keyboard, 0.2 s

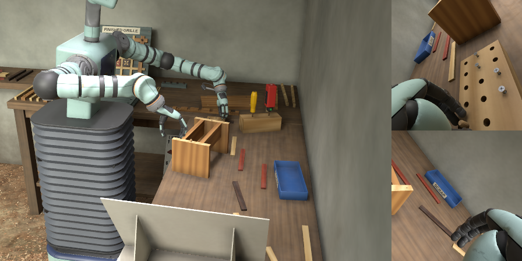R -68 642 1393, 1 100 1, 100 -1 1, 44, tips 13 11 104, 17 67 106, 4 68 105. L 144 840 2047, 0 100 -1, -36 1 93, 16, tips 13 -26 105, 18 -54 105, 3 -54 105. Base. Camera 893, 1 41 91, 100 -2 0

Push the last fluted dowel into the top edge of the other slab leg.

L> x1 index 0 1 0 middle 0 1 0
